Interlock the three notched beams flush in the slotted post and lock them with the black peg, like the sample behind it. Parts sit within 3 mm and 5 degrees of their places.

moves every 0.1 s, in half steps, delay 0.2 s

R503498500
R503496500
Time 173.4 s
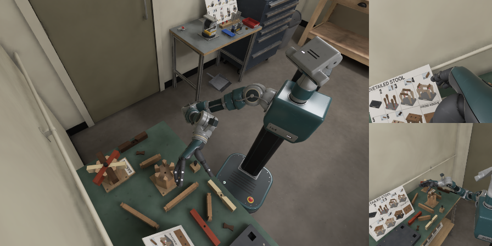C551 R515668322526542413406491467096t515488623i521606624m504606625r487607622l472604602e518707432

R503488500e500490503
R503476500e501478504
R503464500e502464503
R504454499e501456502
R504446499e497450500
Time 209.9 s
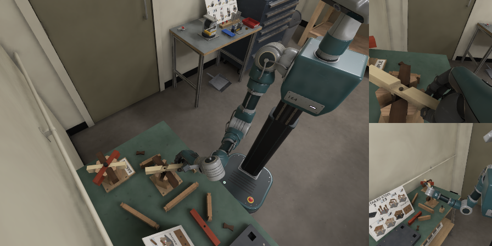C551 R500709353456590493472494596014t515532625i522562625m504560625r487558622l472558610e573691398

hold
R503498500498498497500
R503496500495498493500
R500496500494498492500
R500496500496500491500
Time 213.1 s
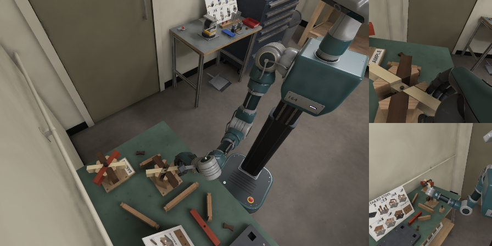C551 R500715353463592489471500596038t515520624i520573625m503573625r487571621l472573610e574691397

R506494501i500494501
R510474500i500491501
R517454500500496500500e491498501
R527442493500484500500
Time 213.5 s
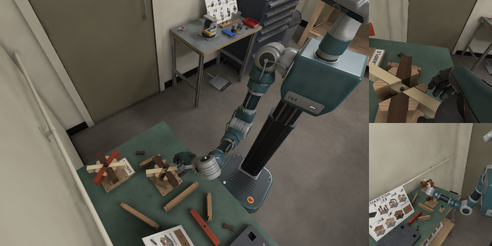C551 R500714353463592489471500596049t515516624i521584625m504577625r487577621l473579609e574691398

R534444486500472500500
R534456479500464503500
R529470475498462504500
R525482473500462503500
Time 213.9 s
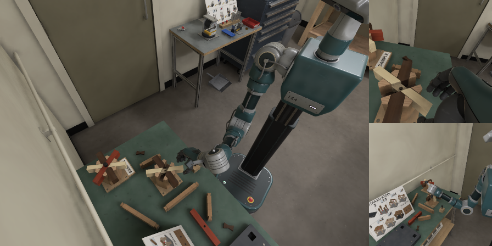C551 R505703351465592484459500591046t515516624i521577625m504577625r487577621l473580609e574692399

R519488472498460501500
R516492471498460501500
R515494472497460502500
R515496472497462502500
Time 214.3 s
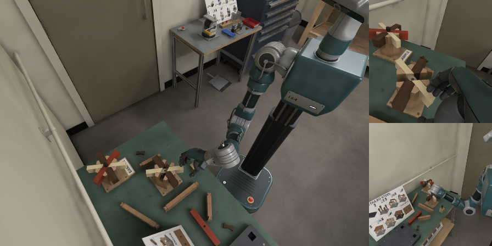C551 R509700345469592474436500576046t515516624i521577625m504577625r487577621l473580609e575693403

R515500472498462501500e486504529
R514502471498460501500
R511502470498460501500
R511504470497460502500e469496536
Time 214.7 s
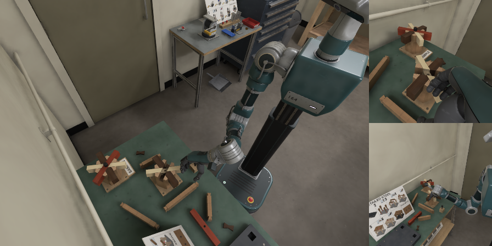C551 R512699339477591466418500557046t515516624i521577625m504577625r487577621l473580609e574694409

R512506472497462502500e454492542
R510508473498462501500e457492540
R509510471497460500500
R510510469497460500500e488498521
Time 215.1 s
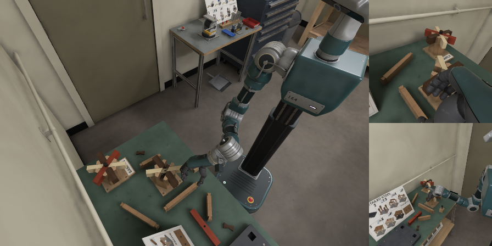C551 R514701333486590459405500532046t515516624i521577625m504577625r487577621l473580609e567693416

R510512469497460500500e491498519
R510514469497462500500e482494520
R508516470496462501500
R505516469496460501500
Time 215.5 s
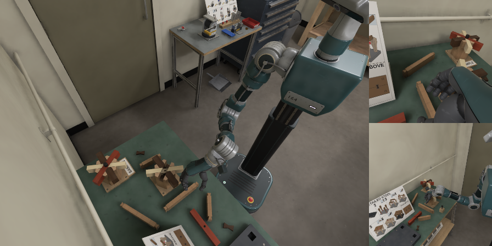C551 R516703326499590456400501504046t515516624i521577625m504577625r487577621l473580609e564692420

R507518468497460500500
R507522468497460500500
R509526467497460500500
R507530468497460500500
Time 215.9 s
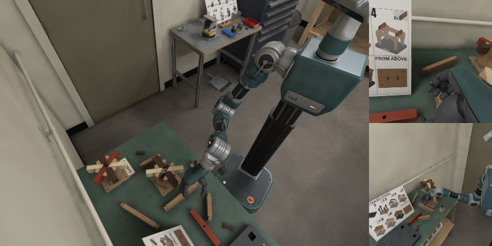C551 R517706321510589455402501481046t515516624i521577625m504577625r487577621l473580609e558690424

R504534468497462500500
R504542468497462500500
R505552469497464500500
R505554479500474500500
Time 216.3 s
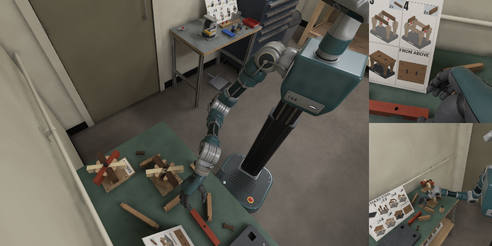C551 R519713313524588458412501452046t515516624i521577625m504577625r487577621l473580609e551687425

R504550488500484500500
R504530495
hold
R503500500
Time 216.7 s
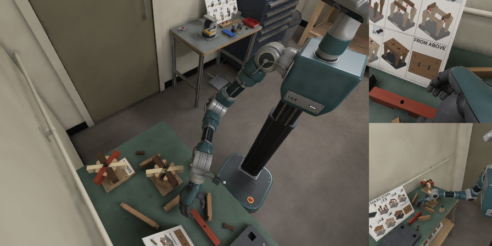C551 R520724309531587462422501438046t515516624i521577625m504577625r487577621l473580609e546685423

hold
hold
R501510502
R500522503498500501500
R501534504
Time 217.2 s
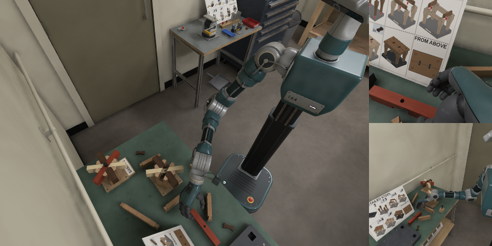C551 R520724309531587462422501438046t515516624i521577625m504577625r487577621l473580609e546685423

R501538502
R503540500
R503534500
R501526502
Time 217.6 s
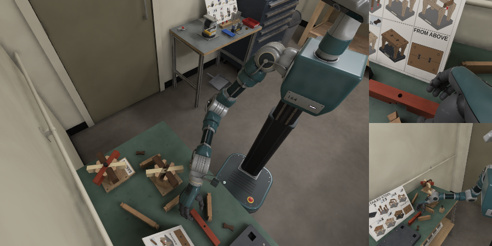C551 R519731310531587462422500438046t515516624i521577625m504577625r487577621l473580609e548686423

R501516502
R502508499
hold
hold
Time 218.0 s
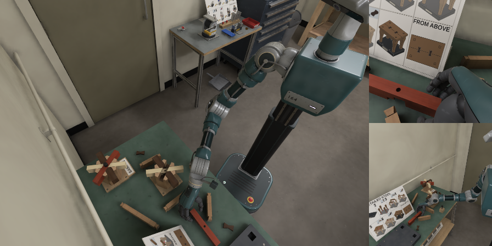C551 R519736310530587462422500438046t515516624i521577625m504577625r487577621l473580609e549686422

hold
Rt500502500i500497500m500498500r500498500l500496500
Rt500505500i500495500m500495500r500495500l500494500
Ri500495500l500493500
Rt500504500i500495500m500495500r500496500l500494500
Rt500504500i500495500m500496500r500496500l500494500
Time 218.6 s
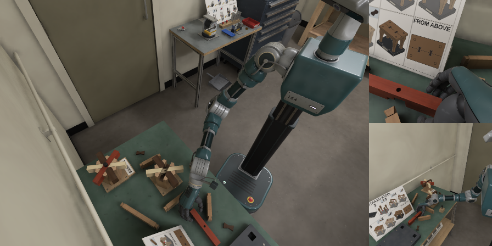C551 R519737309530587462422500438042t515518624i521574625m504575625r487575621l473576609e549686422

Rt500504500i500495500m500496500r500496500l500495500
Rt500504500i500495500m500496500r500496500l500495500
Rt500504500i500495500m500496500r500496500l500496500
Rt500504500i500494500m500496500r500496500l500496500
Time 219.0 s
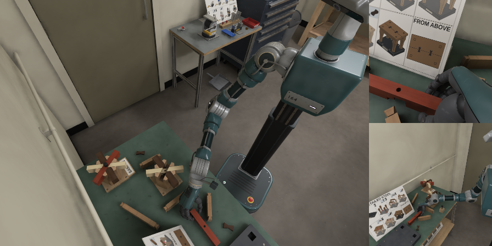C551 R519737309530587462422500438032t515523624i521569625m504570625r487570621l472569609e549686422

Rt500505500i500494500m500495500r500496500l500496500
Rt499500500i500499500m500496500r500496500l500496500
Rm500495500r500496500l500496500
Rt500509498i500493498m500499499r500494500l500497500
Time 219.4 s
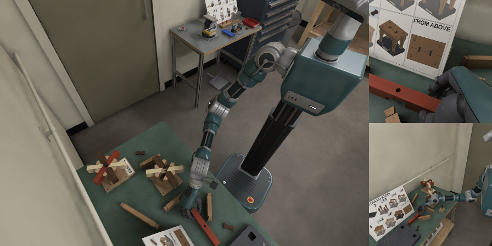C551 R519737309530587462422500438022t515527625i521563626m504564625r487564621l472563609e549686422

Rt502523493i499487496m500497498
Rt503534487i499482494m500494497r501497499
Rt504535485i499481493m500493497r501495498
Rt503534486i499479492m500492497l500499500
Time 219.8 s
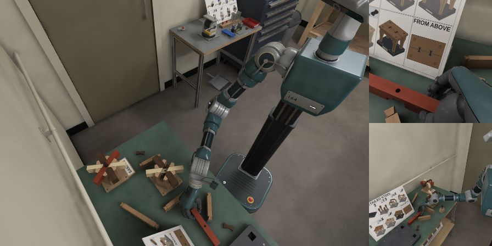C551 R519737309530587462422500438020t515527625i521561626m504562625r487560622l472559609e549686422

hold
R503496500
R503476500
R503454500
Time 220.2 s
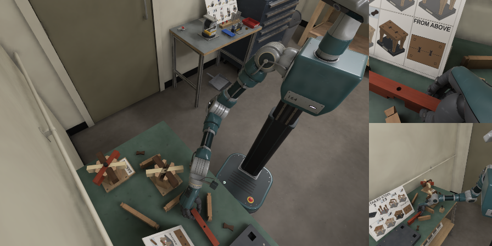C551 R519736309530587462422500438018t516529624i520562626m504562625r487560622l472558609e549686422

R503438500
R503438500e479488508
R503456500e481490504
hold
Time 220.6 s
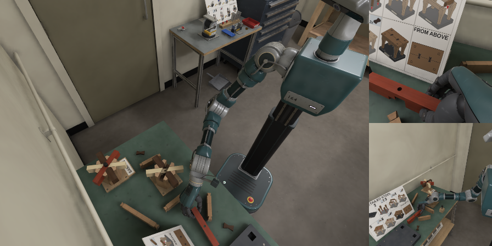C551 R519729310530587462422500438018t516529624i520563626m503561625r487559621l472558609e548686423

hold
Rt501533486i500478491
hold
R501482504
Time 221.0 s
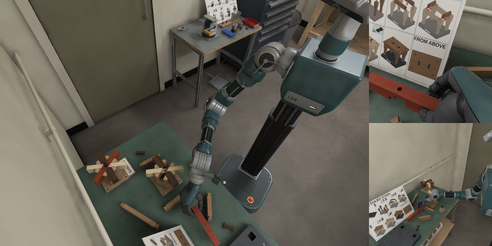C551 R519724310530587462422500438018t517529624i520563626m503561625r487559621l472558609e546685424

R499452508500504500500
R493424522498510501500
R484412540497520500500
R475416562496528498500
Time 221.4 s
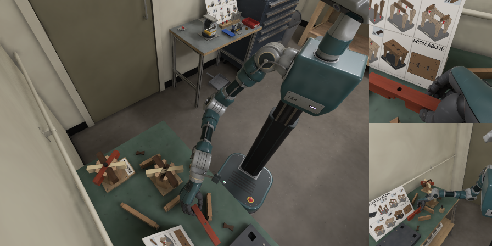C551 R519720310530587462421500438018t516529624i520562626m503561625r487559621l472558609e545684425

R467428575494536499500t500533486m501493497
R467448582494540499500
R464464584494540502500
R464474584494540502500
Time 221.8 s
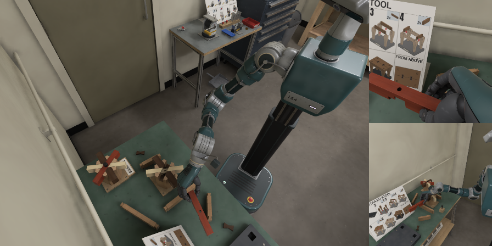C551 R515705319524586456413499450018t516529624i520562626m504561625r487559621l472558609e545684432

R464482584496542501500
R466490583496542501500
R463496583494542502500e540506540
R463500583494542502500
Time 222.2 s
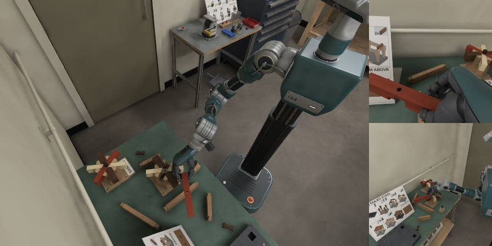C551 R505698337508584447402497480018t516529624i520562626m504561625r487560621l472558609e552685443

R466504583495542503500
R468510579497540502500
R470514572497536502500
R475520555497528502500
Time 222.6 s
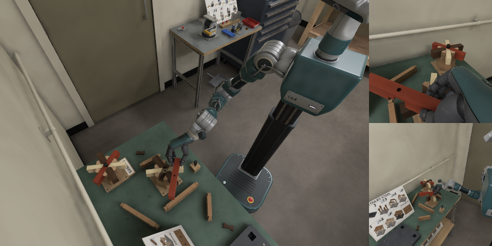C551 R497697354491582444401495509018t516529624i520562626m504561625r487560621l472558609e561687450

R486528532500518503500e524502510
R495524513t500532487e515500507
R501514504e506500505
Re504502502
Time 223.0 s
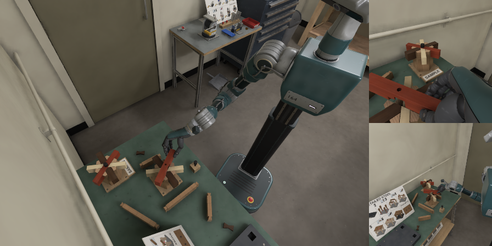C551 R491702365479581445404494529018t516529624i520562626m504561625r487560621l472558609e568688452

R503498500498500501500
hold
hold
hold
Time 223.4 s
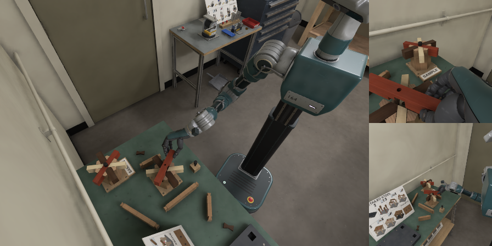C551 R491704366478581446405494530018t516529624i520562626m504561625r487560622l472558609e570688452

R503502500
R501506502498502501500
R501510502
R501510502
R501512502
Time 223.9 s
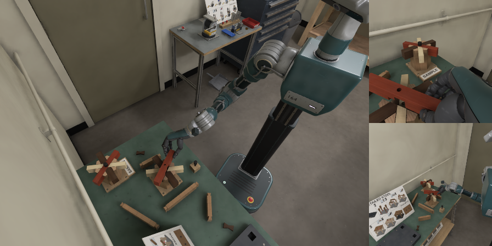C551 R490704366477581445405494530018t516529624i520562626m504561625r487560622l472558609e570689452

R503512500
R503506500503500500500
R503500498509500499500
R502496496512500496500
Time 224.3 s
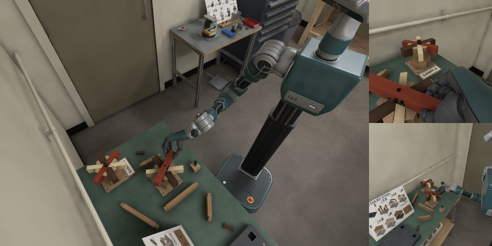C551 R490707366477581445405494530018t516529624i520562626m504561625r487560622l472558609e571689452

R501496494511500495500
Re480496497
hold
hold
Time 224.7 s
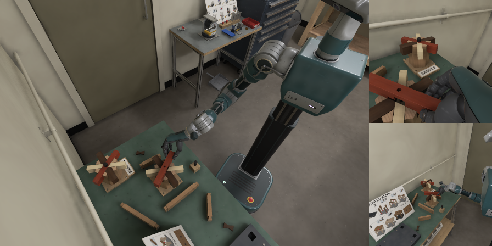C551 R490707366479585451405494530018t516529624i520562626m504561625r487560622l472558609e569689450

R503498500500500500500t499532487
hold
hold
R503498500502500499500
R503500500503500498500
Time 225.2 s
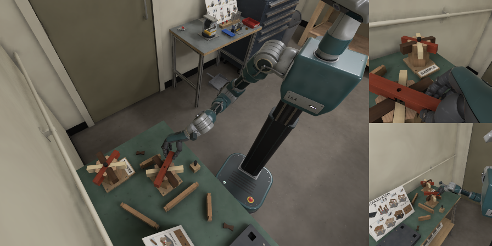C551 R490707366480585452405494530018t515529624i520562626m504562625r487560622l472558609e567689450

R503504500
R503508500
R503508500
R503508500
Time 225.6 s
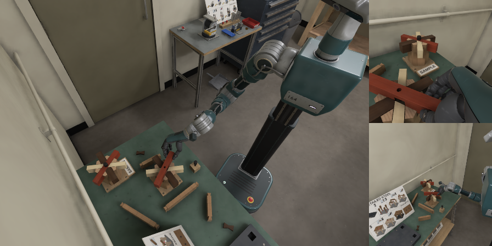C551 R490708366481586453405495530018t515529624i520562626m504562625r487560622l472558609e567689449

R503510500
R503510500
R503508500
R503508500r501494497
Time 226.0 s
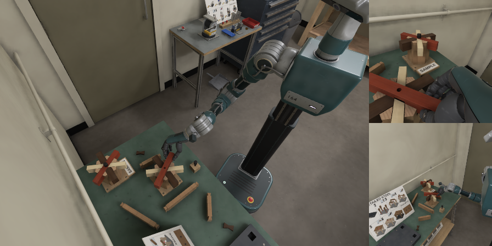C551 R490710366481586453405495530018t515529624i520562626m504562625r487560622l472558609e567689449

R503510500
R503510500
R503510500m500494498r500495498
R503506500
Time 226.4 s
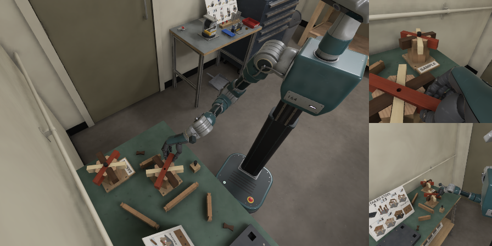C551 R490712366481586453405495530018t515529624i520562626m504561625r488560621l472558609e568689449

hold
R503500500
hold
hold
R503498500502500499500t499527490i500481493r501496498
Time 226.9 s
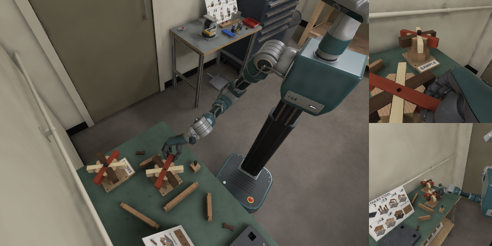C551 R490713366481586453405495530018t515529624i520562626m504562625r487560621l472558609e569689449

Rt499512497i500492498m500498499r500498499
Rt500499500i499500500m500501500r500501500
Ri499501500l500501500
Rt500499500i500502500m500502500r500502500l500503500
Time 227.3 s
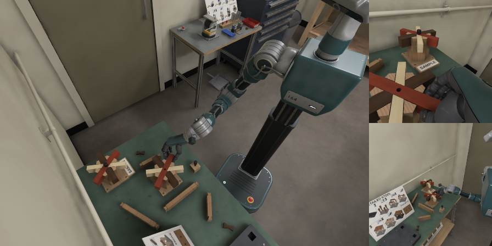C551 R490714366481587454405495530019t515528624i521562626m504562625r487561621l472558609e569689449

Rt500499500i500502500m500502500r500503500l500503500
Rt500497500i500505500m500504500r500505500l500506500
Rt500492499i500509499m500509500r500510500l499514501
Rt500493500i500509499m500509500r500510500l499515501
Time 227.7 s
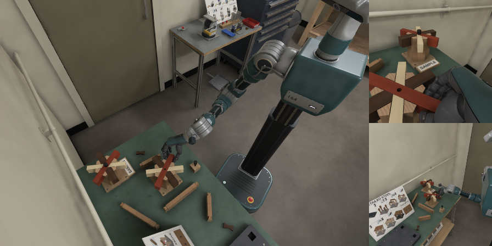C551 R490714366481587454405495530024t515526625i520565626m504565625r487564621l472561609e569689449

Rt500496500i500505499l501510500
Rl501504499
hold
hold
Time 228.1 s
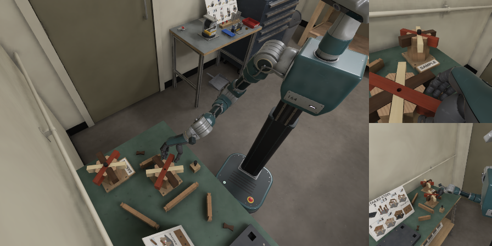C551 R490714366481587454405495530040t515519624i520574625m504574625r487574621l471576610e569689449

R504480502
R507458507
R523438518506494498500e480486524
R540436528514488495500e475478537
R552452525520482493500
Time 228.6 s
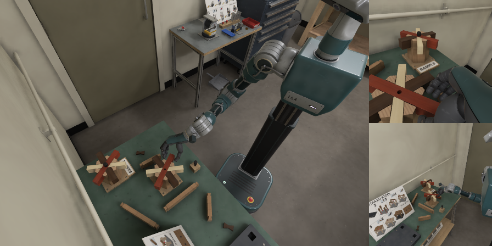C551 R490710366481587454405495530041t515519624i520574625m504574625r487574621l472577609e568689449

R560478512526478492500
R560502499529474492500
R560514492530474494500
R558524488530474494500
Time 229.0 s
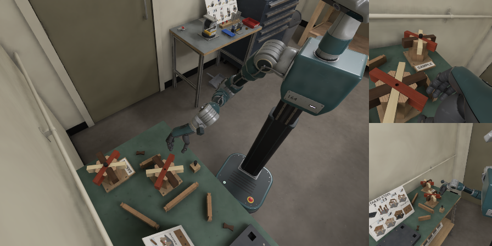C551 R500701371489592463402496519041t515519624i520574625m504574625r487574621l472577609e564685455

R556530485528476495500
R554536484529476496500e480498489
R555542481529476499500e482500485
R546544482524478500500
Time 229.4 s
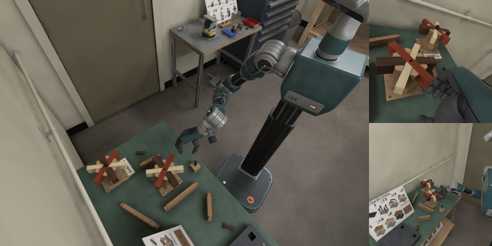C551 R510705370497598479400498503041t515519624i520574625m504574625r487574621l472577609e560684455

R537540483519484499500
R523526491512490499500
hold
hold
